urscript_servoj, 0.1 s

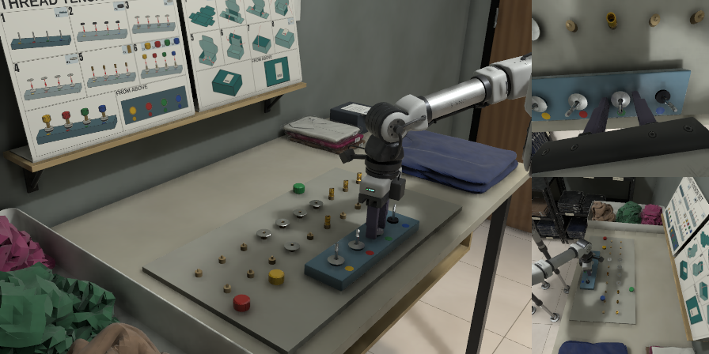R joints 69 97 -103 137 -95 75 -131, 566 -11 54, 1 0 -100, 33 -95 0, 41. Torso joints 648. Base. Camera -42 793 597, 70 -59 -40, -64 -77 0
servoj([1.2030, 1.7014, -1.7947, 2.3949, -1.6547, 1.3177, -2.2853])
rq_move(160)
set_torso([0.648])
set_base([0.000, 0.000, 0.0000])

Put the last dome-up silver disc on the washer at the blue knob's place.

servoj([1.2002, 1.7144, -1.7664, 2.3967, -1.6249, 1.3275, -2.3017])
